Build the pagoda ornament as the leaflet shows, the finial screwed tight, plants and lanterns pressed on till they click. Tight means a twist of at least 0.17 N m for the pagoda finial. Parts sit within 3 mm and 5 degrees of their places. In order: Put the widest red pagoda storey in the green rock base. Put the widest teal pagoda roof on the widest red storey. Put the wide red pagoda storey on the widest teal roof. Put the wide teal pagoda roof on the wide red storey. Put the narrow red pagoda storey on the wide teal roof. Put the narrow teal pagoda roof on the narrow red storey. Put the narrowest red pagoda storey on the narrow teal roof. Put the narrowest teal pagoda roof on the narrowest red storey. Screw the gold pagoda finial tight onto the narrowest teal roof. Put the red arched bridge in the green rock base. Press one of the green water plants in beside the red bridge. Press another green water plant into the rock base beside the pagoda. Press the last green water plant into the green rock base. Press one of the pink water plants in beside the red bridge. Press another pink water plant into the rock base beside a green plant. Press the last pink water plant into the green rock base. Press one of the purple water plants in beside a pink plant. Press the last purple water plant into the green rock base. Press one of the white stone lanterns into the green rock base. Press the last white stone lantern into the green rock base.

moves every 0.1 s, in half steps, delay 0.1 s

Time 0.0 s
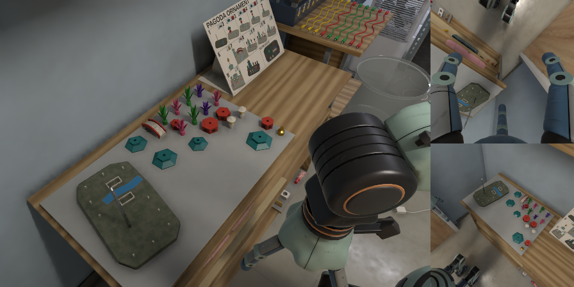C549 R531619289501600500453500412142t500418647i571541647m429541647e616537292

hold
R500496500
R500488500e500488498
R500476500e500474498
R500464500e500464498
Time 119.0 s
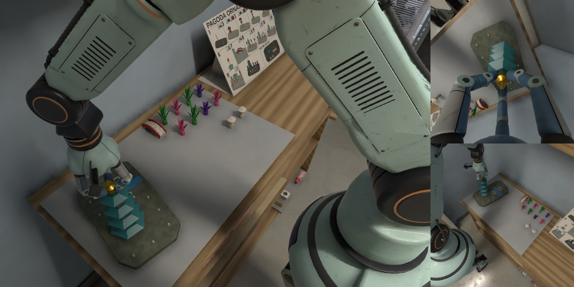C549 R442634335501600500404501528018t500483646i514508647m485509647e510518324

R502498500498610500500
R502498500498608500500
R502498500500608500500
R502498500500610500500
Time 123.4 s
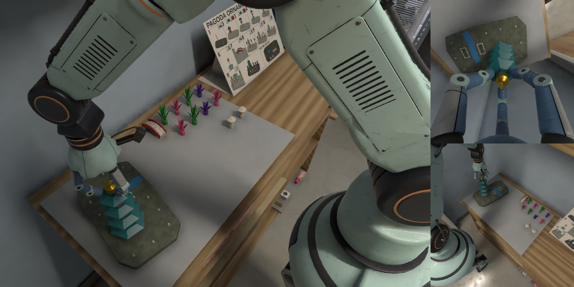C549 R442634335500600500507500400034t500475646i521513647m479512647e510518324

R500500500500392500500
R500500500502392500500
R500500500502400500500t500505500i495497500m505497500
R500500500500436500500
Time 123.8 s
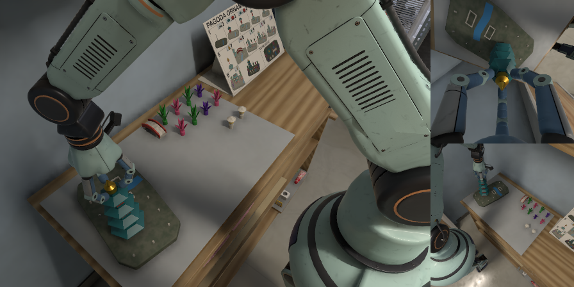C549 R442634335500600500578500438034t500475646i521513647m479512647e510518324

R500500500t500505500i495497500m505497500
Rt500505500i495497500m505497500
Rt500505500i495497500m505497500
Rt500501500i498499499m502499499
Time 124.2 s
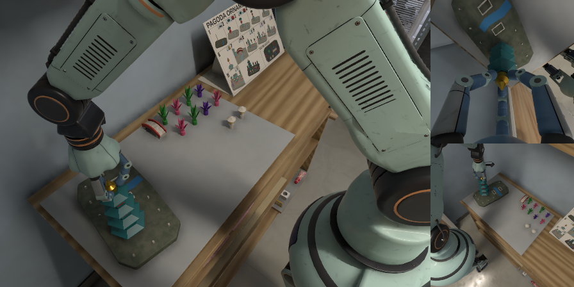C549 R442634335500600500592500462021t500481647i516509647m484510648e510518324

Rt500505497i492495495m508495495
Rt500510495i486492492m514492492
Rt500513493i483490490m517490490
hold
Ri484491491
hold
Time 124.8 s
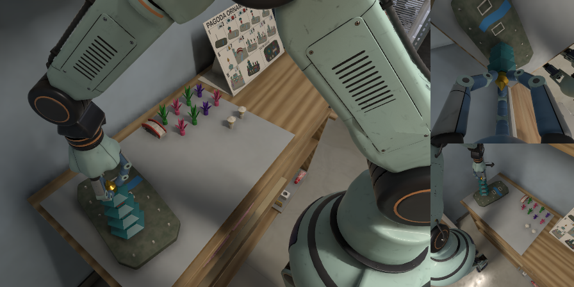C549 R442634335500600500592500462018t500483646i515508646m485509647e510518324

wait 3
R500496500
hold
hold
R500496500500546500500
R498496500500592500500
R498496500500606500500
R500496500500608502500
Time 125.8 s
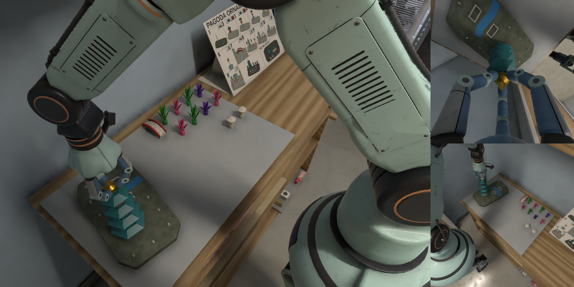C549 R442634335501600500574500433018t500483646i515508646m485509647e510518324

R500496500500608502500
R500496500500610500500i483492491m515488491
R498496500500608500500
R500496502500608500500
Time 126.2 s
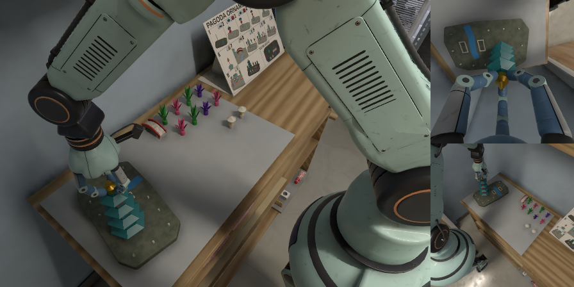C549 R442634335500600500501500400018t500483646i515508646m485509647e510518324

R500496502498608500500
R500496502498608500500
R500496502500610500500
R500496502500610500500
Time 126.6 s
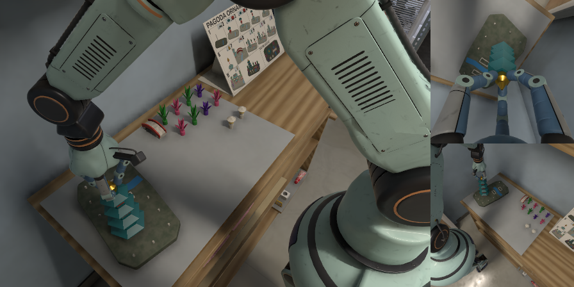C549 R442634335500600499427500432018t500483646i515509647m485509647e510518324

R500498502500610500500
R502498502500608500500
R502496500500610500500
R502496500500610500500
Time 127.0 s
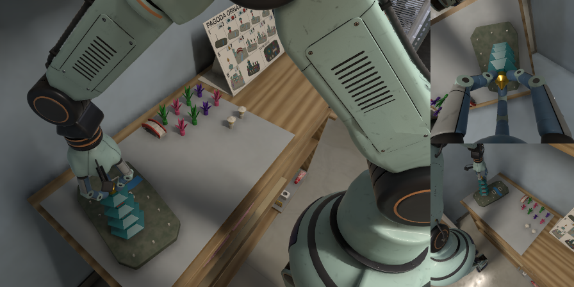C549 R442634335500600500400500508018t500483646i515508647m486509647e510518324

R502498502500608500500
R502498500500608500500
R502496500498608500500
R502498500498610500500
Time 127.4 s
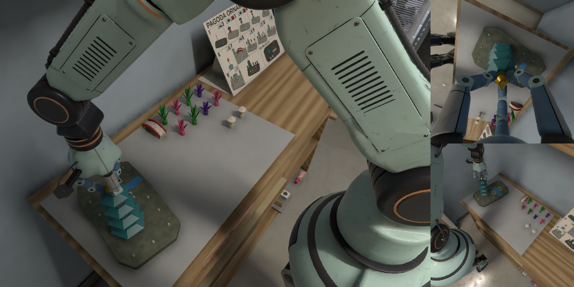C549 R442634335500600500439500579018t500483646i515508647m486509647e510518324

R502498500500608500500
R502496500500608500500
R502498500500610500500
R502498500500608500500
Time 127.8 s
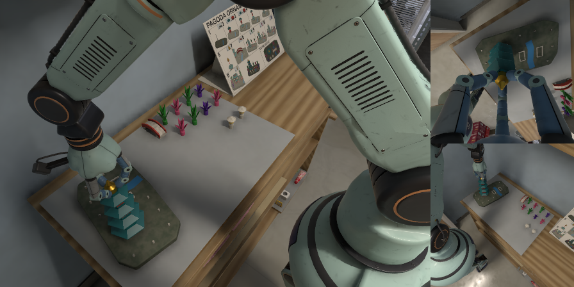C549 R442634335500600500518500598018t500482646i515508647m486509647e510518324

R500496498498608500500
R500498498498608500500
R500498498500608500500
R500498498500604500500t500509496i487494493m511491493
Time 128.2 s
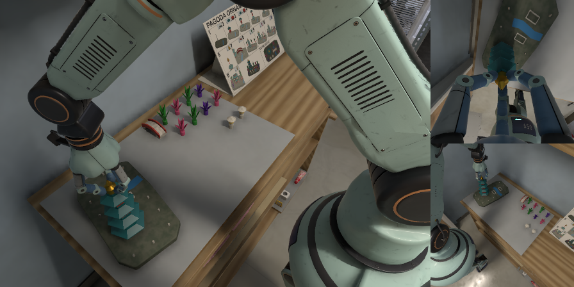C549 R442635335500600500584500554018t500482646i515508646m485509647e510518324

R500498500500562500500t500503499i495498498m504497498
Rt500499500i501500500m499501500
Rt500497500i503502500m497501500
R500498498500500500500t500495500i504502500m496502500
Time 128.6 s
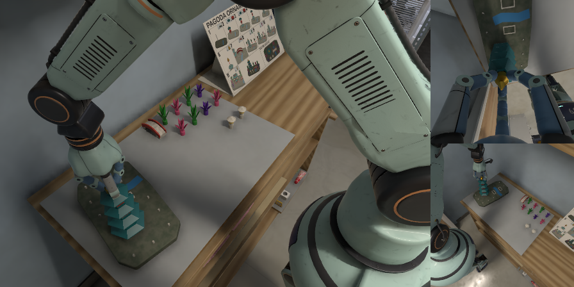C549 R442634335500600500600500508021t500481646i516509647m484510647e510518324

Rt500493500i506504500m494503500
R500500500t500497500i504503500m496502500
Rt500499500
R500500502500492500500
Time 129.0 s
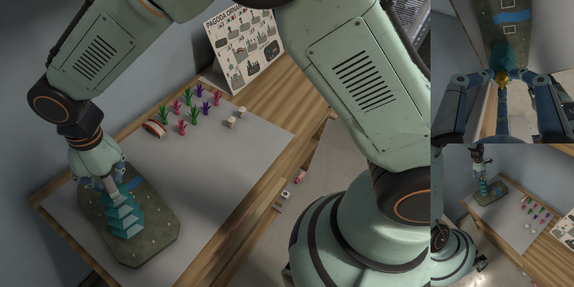C549 R442634335500600500600500508033t500475646i521512647m479512647e510518324

R500500500500454500500
R500500500500414500500
R500500500500394500500
R500500500500390500500
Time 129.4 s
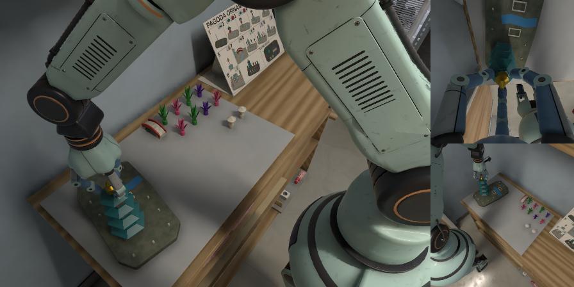C549 R442634335500600500587500550034t500475646i522513647m479512647e510518324

R500500500500390500500
R500500500500392500500
R500500500500390500500
R500500500500390500500
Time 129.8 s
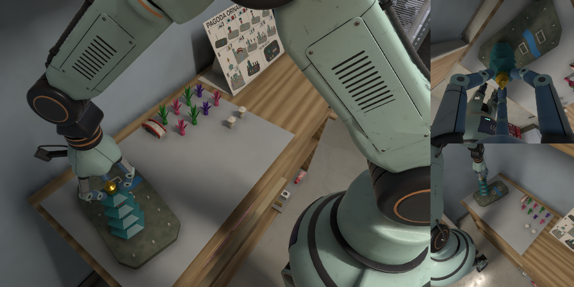C549 R442634335501600500532500595034t500475646i522513647m479512647e510518324

R500500500500390500500
R500500500500392500500
R500500500500392500500
R500500500500392500500
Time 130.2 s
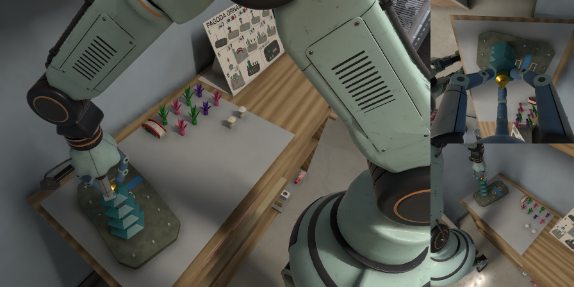C549 R442634335501600500451500587034t500475646i522513647m479512647e510518324

R500500500500392500500
R500500500500392500500
R500500500500390500500
R500500500500392500500
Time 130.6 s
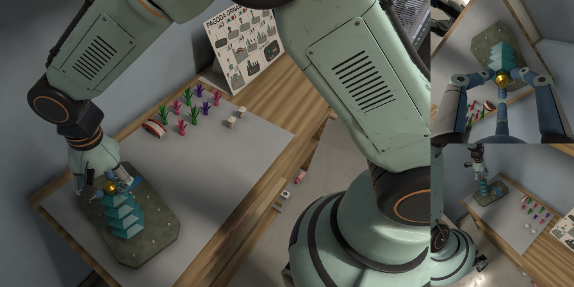C549 R442634335500600500401500512034t500475646i522513647m479512647e510518324

R500500500500390500500
R500500500500390500500
R500500500500390500500
R500500500502392500500
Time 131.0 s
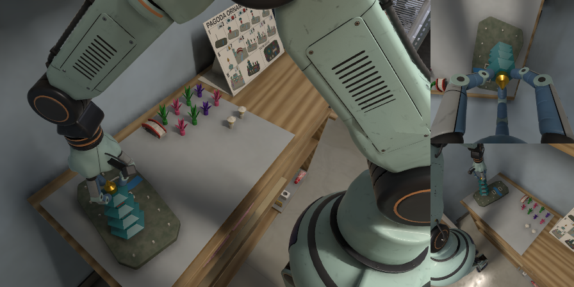C549 R442634335500600500418500442034t500475646i522513647m479512647e510518324

R500500500502392500500
R500500500500392500500
R500500500500390500500
R500500500500400500500t500505500i495497500m505497500
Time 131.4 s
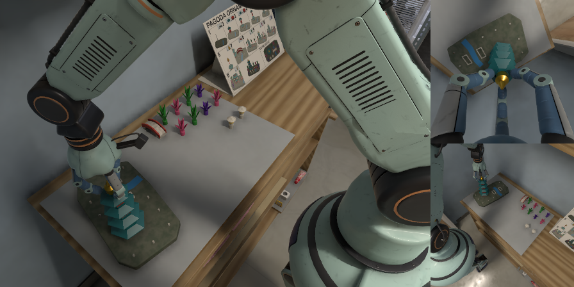C549 R442634335500600500488500401034t500475646i522513647m479512647e510518324

R500500500500438500500
Rt500505500i495497500m505497500
Rt500505500i495497499m505497499
Rt500505500i495497500m505497500
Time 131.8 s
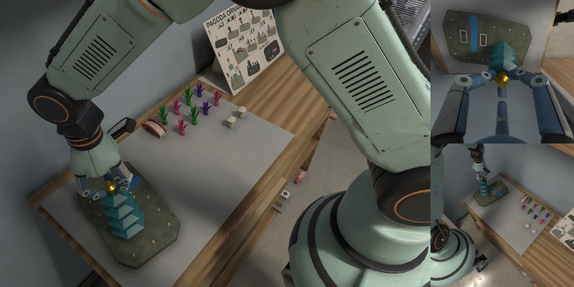C549 R442634335500600500536500407024t500480646i517510647m483510647e510518324

Rt500501499i499499499m502499499
Rt500505497i493496496m508495496
R500500500t500510495i487492493m514492492
Rt500513494i484491491m517490490
hold
